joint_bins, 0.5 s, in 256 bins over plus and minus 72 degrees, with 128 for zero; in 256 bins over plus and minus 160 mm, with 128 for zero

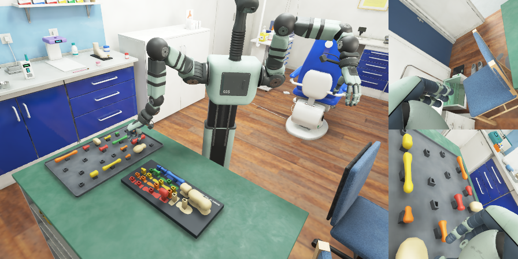R joints 136 30 -30 134 28 29 58, 253 -504 80, 2 0 -100, 1 -100 0, 11, tips 13 22 104, 13 56 105, 5 37 63, -8 34 55. L joints 158 -16 -69 106 -70 -25 1, 436 352 428, 0 0 -100, -100 0 0, 81, tips 13 10 103, 18 -89 104, 3 -89 105, -11 -90 102. Torso joints 828. Base. Camera 1260 -281 796, -84 7 -54, 5 100 5

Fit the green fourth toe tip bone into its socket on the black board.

131 137 111 113 128 101 132 37 128 128 128 128 128 128 128 128 128 128 128 128 128 128 128 128 128 128 128 255 128 128 128 128 128 128 128 128 128 128 128 128 128 128 128 128
